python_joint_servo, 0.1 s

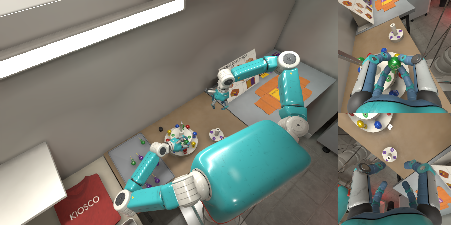R joints 110 58 -93 114 -68 76 -26, 392 -159 303, 0 0 -100, 16 -99 0, 56, tips 0 -35 123, 35 0 123, 0 34 123, -35 0 123. L joints 21 54 -39 128 85 -46 81, 329 97 166, 9 -86 -50, -87 -31 38, 24, tips 0 19 123, 19 0 123, 0 -19 123, -19 0 123. Torso joints 503. Base. Camera -134 410 1163, 56 -26 -79, -45 -89 -3
right.servo_j([1.913, 1.006, -1.629, 1.996, -1.191, 1.322, -0.449])
right.gripper.move(0.056)
right.move_thumb(0.000, -0.035, 0.123)
right.move_index(0.035, 0.000, 0.123)
right.move_middle(0.000, 0.034, 0.123)
right.move_ring(-0.035, 0.000, 0.123)
left.servo_j([0.368, 0.941, -0.683, 2.235, 1.486, -0.797, 1.409])
left.gripper.move(0.024)
left.move_thumb(0.000, 0.019, 0.123)
left.move_index(0.019, 0.000, 0.123)
left.move_middle(0.000, -0.019, 0.123)
left.move_ring(-0.019, 0.000, 0.123)
torso.move(0.503)
base.move(0.000, 0.000, 0.000)

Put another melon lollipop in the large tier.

left.servo_j([0.300, 0.812, -0.672, 2.266, 1.148, -0.712, 1.765])
left.gripper.move(0.009)
left.move_thumb(0.000, 0.006, 0.117)
left.move_index(0.000, 0.000, 0.114)
left.move_middle(0.001, 0.000, 0.114)
left.move_ring(-0.002, 0.000, 0.114)
